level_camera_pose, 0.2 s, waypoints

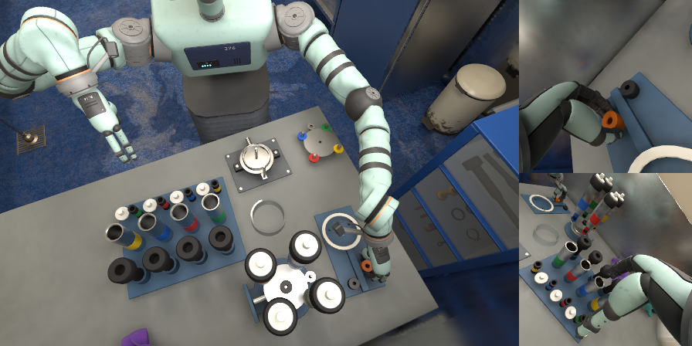R -289 496 312, 0 100 1, 46 0 -89, 81, tips 13 -10 103, 18 89 104, 3 90 105. L 255 754 90, -1 100 1, -38 -1 93, 23, tips 13 -19 105, 20 -54 106, 5 -54 105. Base. Camera 1578, -2 91 42, 100 2 0
R428624328500600501546500411081t500500500i500500500m500500500 L564689273499600501462499593023t500500500i500500500m500500500 B500500500

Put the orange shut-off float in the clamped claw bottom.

L564688272500600500463500593006t501486496i499504498m500504498
